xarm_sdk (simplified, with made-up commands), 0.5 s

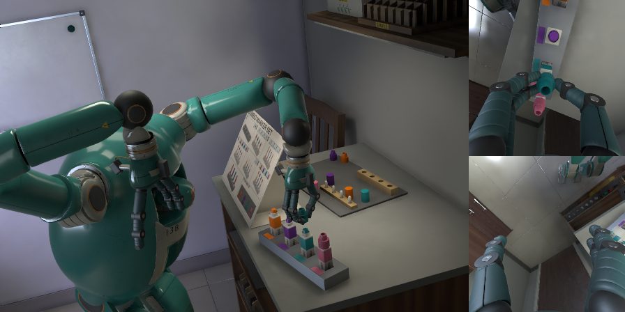R 307 -314 346, 0 0 -100, 0 100 0, 126, tips 0 -75 146, 12 74 147, -12 74 147. L 477 79 149, -2 -1 -100, 49 87 -2, 17, tips 0 18 144, 12 -17 146, -12 -15 145. Base. Camera 861 -1082 832, -40 84 -37, 92 37 -14
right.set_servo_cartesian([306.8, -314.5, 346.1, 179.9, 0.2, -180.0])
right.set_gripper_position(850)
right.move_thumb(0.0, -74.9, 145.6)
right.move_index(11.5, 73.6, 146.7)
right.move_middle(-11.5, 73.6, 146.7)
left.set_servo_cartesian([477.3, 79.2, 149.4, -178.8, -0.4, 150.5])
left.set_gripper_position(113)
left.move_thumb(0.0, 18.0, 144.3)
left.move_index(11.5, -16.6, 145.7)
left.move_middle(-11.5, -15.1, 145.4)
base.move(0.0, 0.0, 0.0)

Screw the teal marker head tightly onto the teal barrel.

right.set_servo_cartesian([306.8, -314.5, 346.0, 179.9, 0.1, -180.0])
left.set_servo_cartesian([479.9, 75.6, 129.1, -179.0, 0.2, 150.5])
left.set_gripper_position(10)
left.move_thumb(0.0, -11.2, 129.2)
left.move_index(11.5, 8.7, 133.6)
left.move_middle(-11.5, 6.3, 136.1)
base.move(0.0, 0.1, 0.0)
